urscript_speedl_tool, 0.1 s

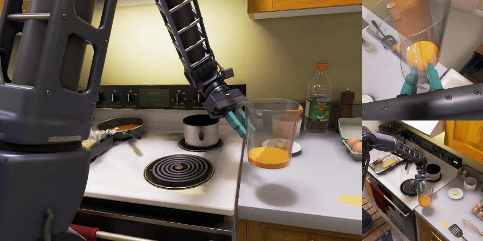R 157 234 624, 47 64 -61, -79 0 -61, 22. Camera 394, -2 30 95, 100 5 0

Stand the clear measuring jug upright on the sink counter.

speedl(in_tool([0.006, -0.045, 0.145, 0.54, -0.03, -0.45]), a=5)
rq_move(255)
